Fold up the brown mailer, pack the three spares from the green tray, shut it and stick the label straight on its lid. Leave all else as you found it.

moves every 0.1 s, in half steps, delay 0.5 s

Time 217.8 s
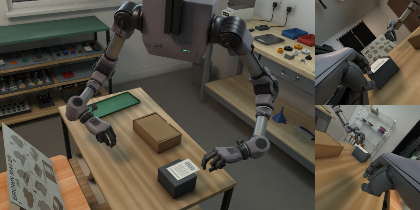C533 R455722508535592481574460446015t515532624i522562625m505562625r489540566l473538560e439679603 L559719477437574477572567520028t515474625i522431625m505432625r489460566l473462560e629667560

L497502508
L502500498
hold
hold
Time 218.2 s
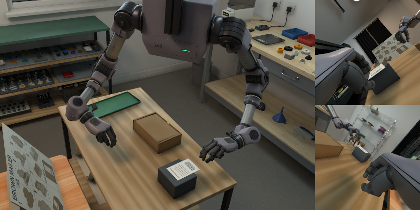C533 R455722508535592481574460446015t515532624i522562625m505562625r489540566l473538560e439679603 L556719488436566460557575534028t515474625i522431625m505432625r489460566l473462560e619666580

hold
hold
L498500500
hold
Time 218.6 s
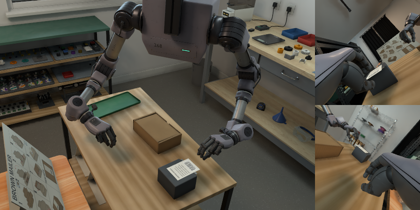C533 R455722508535592481574460446015t515532624i522562625m505562625r489540566l473538560e439679603 L556720490437564456553577537028t515474625i522431625m505432625r489460566l473462560e617666582

hold
hold
L494502487
L487506473500502500500
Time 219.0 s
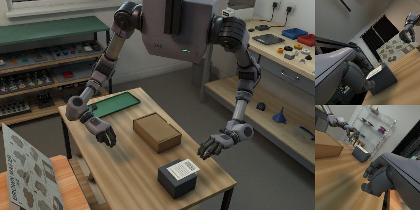C533 R455722508535592481574460446015t515532624i522562625m505562625r489540566l473538560e439679603 L556720490437564457553577537028t515474625i522431625m505432625r489460566l473462560e617666582

L472510467
L462512469500502500500
L456510471
L456506471
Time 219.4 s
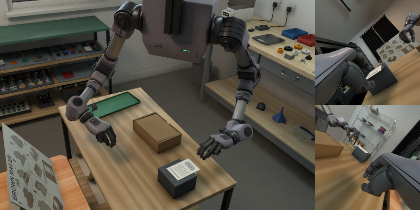C533 R455722508535592481574460446015t515532624i522562625m505562625r489540566l473538560e439679603 L555720490437564457553576537028t515474625i522431625m505432625r489460566l473462560e616667581

L467502476
L478502485
hold
hold
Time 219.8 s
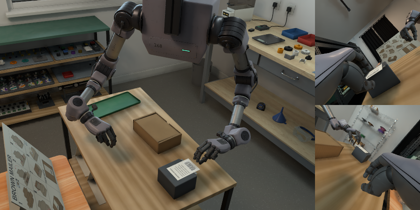C533 R455722508535592481574460446015t515532624i522562625m505562625r489540566l473538560e439679603 L549722484436564457553577536028t515474625i522431625m505432625r489460566l473462560e610673577

L500500500
hold
Lt500499500i500501500m500501500
Lt500495500i500505500m500505500
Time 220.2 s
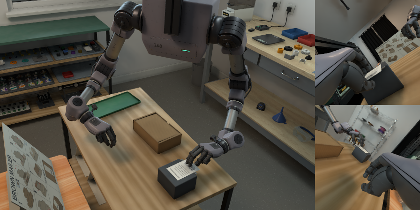C533 R455722508535592481574460446015t515532624i522562625m505562625r489540566l473538560e439679603 L542723479436564457553577536028t515474625i522431625m505432625r489460566l473462560e605676574

hold
Lt500495500i500505500m500505500
Lt500496500i500505500m500505500
Lt500495500i500505500m500505500
Lt500495500i500505500m500505500
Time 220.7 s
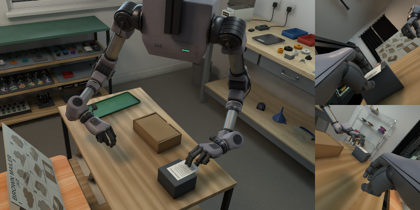C533 R455722508535592481574460446015t515532624i522562625m505562625r489540566l473538560e439679603 L542723479436564457553577536025t515473625i522433625m505433625r489460566l473462560e605677574

Lt500495500i500505500m500505500
Lt500495500i500505500m500505500
Lt500495500i499506500m500501500
Lt500498499i500502499m500502499
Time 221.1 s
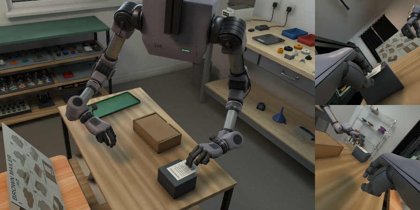C533 R455722508535592481574460446015t515532624i522562625m505562625r489540566l473538560e439679603 L542723479436564457553577536012t515467625i522439625m505440625r489460566l473462560e605677574

Lt500493497i500504498m500505497r500500499l500500498
Lt501489495i499507496m500507496r500500497
Lt501488496i499508497m500508497l500500497
Lt501491496m500508496r500500497
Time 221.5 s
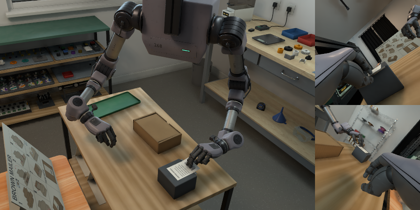C533 R455722508535592481574460446015t515532624i522562625m505562625r489540566l473538560e439679603 L542723479436564457553577536003t515462625i521444626m505444626r489460566l473462560e605677574

Lt501491497r500500497l500500498
Lt501492497l500500498
Lr500500497l500500498
hold
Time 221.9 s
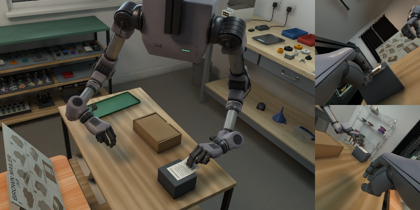C533 R455722508535592481574460446015t515532624i522562625m505562625r489540566l473538560e439679603 L542722479436564457553577536000t515458623i521445625m505444625r489460564l473462558e605677574

Lr500499497l500499498
hold
hold
L502496502r500499498l500499498
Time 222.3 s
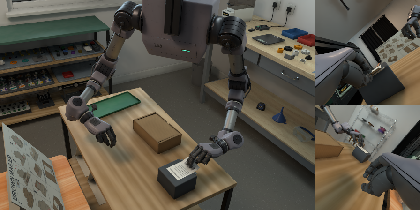C533 R455722508535592481574460446015t515532624i522562625m505562625r489540566l473538560e439679603 L542722479436564457553577535000t515458623i521445625m505445625r489460560l473462555e605677574

L504490503
L506482503
L506476503
L498468500m500504498r500499500l500499499
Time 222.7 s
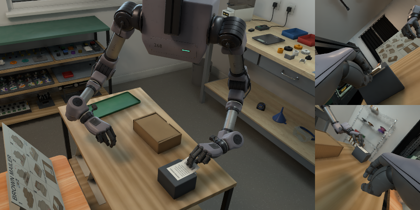C533 R455722508535592481574460446015t515532624i522562625m505562625r489540566l473538560e439679603 L542722479436564457553577535000t515458623i521445625m505445625r488459557l473461553e605677574

L491462495
L487456492
L484454488
L478452487
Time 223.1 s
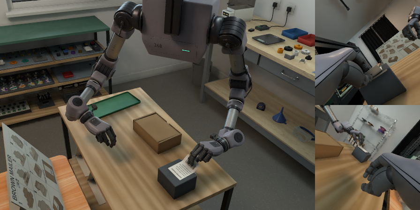C533 R455722508535592481574460446015t515532624i522562625m505562625r489540566l473538560e439679603 L543720480436564458553577536000t515458623i521446625m505447624r488458556l472461552e606676575

L476450485
L480444486
L487438490
L502430502
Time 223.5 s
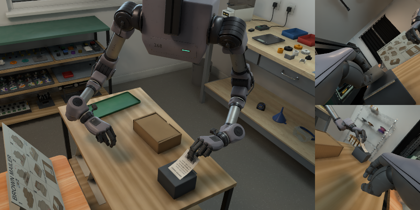C533 R455722508535592481574460446015t515532624i522562625m505562625r489540566l473538560e439679603 L540710478436565458554576536000t515458623i521446625m505447624r488457556l472460551e609674576

L515428510
L513454510i499507497m500503499
L504482503
hold
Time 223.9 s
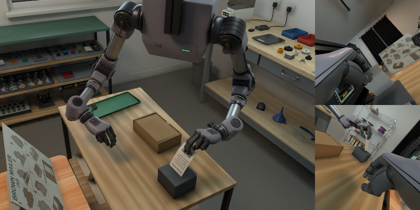C533 R455722508535592481574460446015t515532624i522562625m505562625r489540566l473538560e439679603 L536698475437565458554576536000t515458623i521446625m505447624r488457556l472460551e611674574

hold
B499499500
B496498502
B490495506
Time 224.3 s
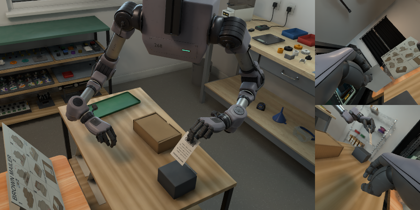C533 R456722508535592481574460446015t515532624i522562625m505562625r489540566l473538560e439679603 L538688477437565458554576536000t515458623i521447625m505447624r488457556l472460551e619669573

B482492510
B474488514
B467484519
B460480523
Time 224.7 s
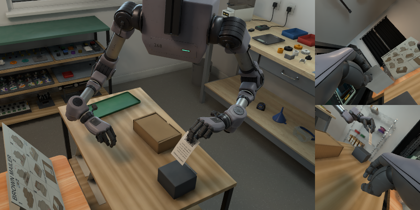C533 R455722508535592481574460446015t515532624i522562625m505562625r489540566l473538560e438679603 L538688477436564457553577536000t515458623i521447624m505447624r488457556l472460551e619670574

B455478525
B449475528
B445473531
B442471533
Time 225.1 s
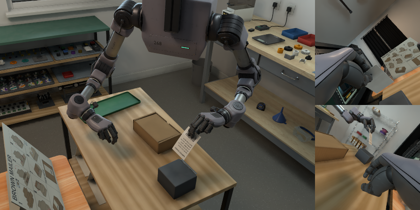C533 R457722517536592482576460449015t515532624i522562625m505562625r489540566l473538560e436680611 L541688489438564455552577538000t515458623i521447624m505447624r488457556l472460551e618670589

B440470534
B438468535
B436468536
B436468536
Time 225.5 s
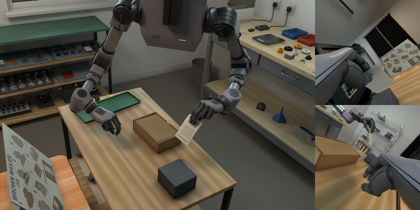C533 R459722535537592485580460455015t515532624i522562625m505562625r489540566l473538560e430680626 L545688514442564450549577542000t515458623i521447624m505447624r488457556l472460551e613670620

B436468536
B438468536
B440470534
B444472532
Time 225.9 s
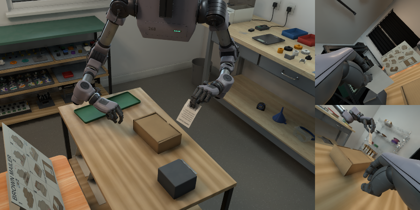C533 R458722557538592489584460464015t515532624i522562625m505562625r489540566l473538560e421680645 L546688546448564444544577547000t515458623i521447624m505447624r488457556l472460551e603670658

B448475529
B454477526
B460480523
B465483520
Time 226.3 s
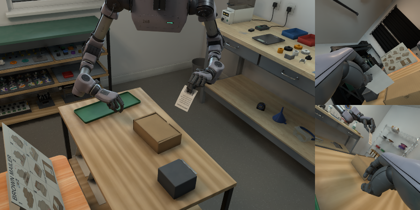C533 R456722580539592493588460473015t515532624i522562625m505562625r489540566l473538560e409680664 L545688578454564439539577551000t515458623i521447624m505447624r488457556l472460551e590670695

B471487516
B478490512
B486493508
B494497504
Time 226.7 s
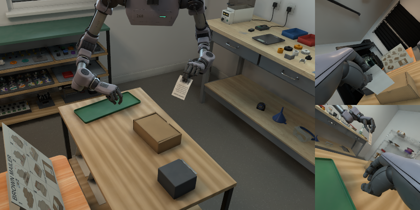C533 R453722597540592496590460480015t515532624i522562625m505562625r489540566l473538560e399679677 L541688602459564435534577554000t515458623i521447624m505447624r488457556l472460551e576670723

hold
hold
hold
hold
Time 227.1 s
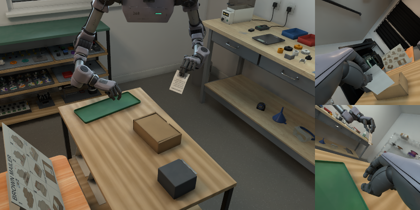C533 R451723605540592498590460483015t515532624i522562625m505562625r489540566l473538560e395679682 L539688613461564434532576556000t515458623i521447624m505447624r488457556l472460551e570670734

hold
hold
R525492464499496508500 L478508459500508500500
R551484431499492516500 L456518419498516499500
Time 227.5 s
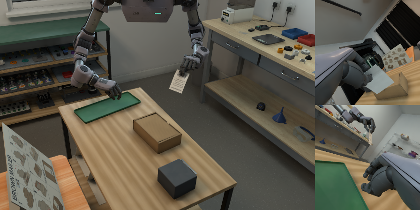C533 R451722605540592498590460484015t515532624i522562625m505562625r489540566l473538560e394679682 L539688613462564434532577556000t515458623i521447624m505447624r488457556l472460551e569670736

R562474405498492518500 L450518394498518499500
R563476409500492519500 L448520398499520497500
R561480420500490519500 L448522404501520498500
R562478418499490521500 L449520402501520498500
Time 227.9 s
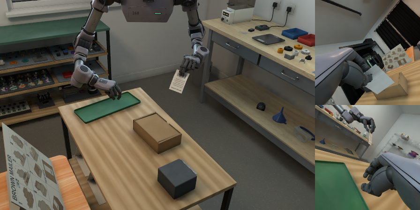C533 R451723605539592498591461484015t515532624i522562625m505562625r489540566l473538560e394679682 L539688613461564434533576556000t515458623i521447624m505447624r488457556l472460551e569670736

R561476413499492521500 L448520400499520497500
R561478413498492518500 L446520399499520497500
R559480419498492518500 L446520403500520500500
R555480426498492518500 L448520404500520500500
